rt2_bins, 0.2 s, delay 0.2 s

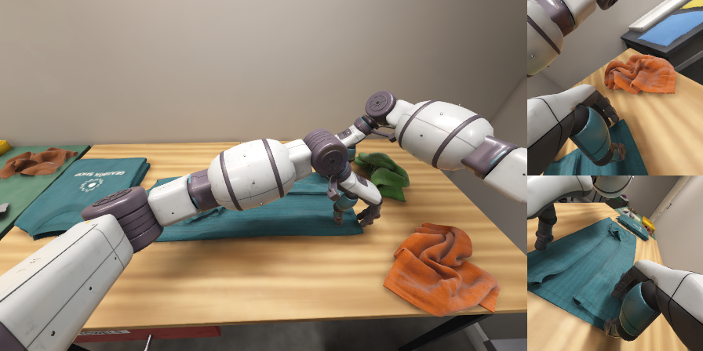R 822 -244 869, 0 0 -100, -4 100 0, 46, tips 21 25 153, 30 91 155, 6 91 154. L 611 -250 868, -1 0 -100, -5 100 0, 46, tips 21 -25 153, 30 -91 155, 6 -91 154. Base. Head 0 41. Camera 229 0 1371, 75 0 -66, 0 -100 0

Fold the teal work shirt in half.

0 129 130 123 128 128 128 156 128 128 128 128 128 128 128 128 128 129 129 123 128 128 128 157 128 128 128 128 128 128 128 128 128 128 128 128 128 128
